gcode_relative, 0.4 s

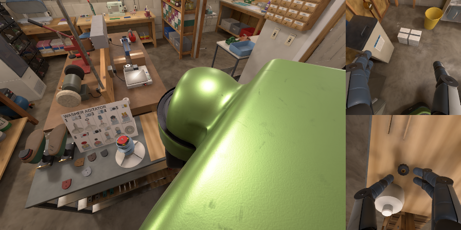R 257 -739 61, 0 0 -100, 37 93 1, 41, tips 0 -29 146, 12 29 147, -12 28 147. L 224 658 121, 24 63 -74, 83 -52 -18, 126, tips 0 75 145, 12 -74 147, -12 -74 147. Base. Head -66 50. Camera 63 -71 909, 26 -59 -77, -91 -41 0

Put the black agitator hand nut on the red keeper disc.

T1 G91 G1 X-0.5 Y-0.1 Z-23.6 A0.0 B0.0 C0.3 S40.4
